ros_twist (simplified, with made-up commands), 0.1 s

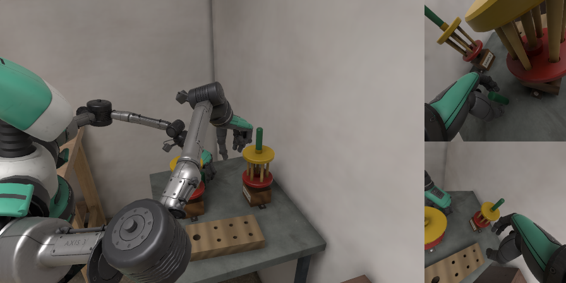R 584 -79 300, 1 0 -100, 90 44 1, 40, tips 15 19 124, 24 74 125, 7 75 125, -10 40 66, -21 39 60. L 571 159 53, 0 0 -100, -70 71 0, 36, tips 15 -21 124, 23 -72 126, 6 -72 125, -10 -40 66, -22 -39 60. Base. Camera 296 -659 687, 32 81 -48, 92 -39 -4

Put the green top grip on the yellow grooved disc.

right_twist: {linear: {x: 0.000, y: 0.000, z: 0.000}, angular: {x: 0.00, y: 0.00, z: 0.00}}
right_gripper: {position: 0.040}
right_thumb: {thumb_x: 0.000, thumb_y: 0.000, thumb_z: 0.000}
right_index: {index_x: 0.000, index_y: 0.000, index_z: 0.000}
right_middle: {middle_x: 0.000, middle_y: 0.000, middle_z: 0.000}
right_ring: {ring_x: 0.000, ring_y: 0.000, ring_z: 0.000}
right_little: {little_x: 0.000, little_y: 0.000, little_z: 0.000}
left_twist: {linear: {x: 0.002, y: 0.000, z: -0.009}, angular: {x: 0.00, y: 0.00, z: 0.00}}
left_gripper: {position: 0.037}
left_thumb: {thumb_x: 0.000, thumb_y: 0.000, thumb_z: 0.000}
left_index: {index_x: 0.000, index_y: 0.000, index_z: 0.000}
left_middle: {middle_x: 0.000, middle_y: 0.000, middle_z: 0.000}
left_ring: {ring_x: 0.000, ring_y: 0.000, ring_z: 0.000}
left_little: {little_x: 0.000, little_y: 0.000, little_z: 0.000}
cmd_vel: {linear: {x: 0.000, y: 0.000}, angular: {z: 0.00}}
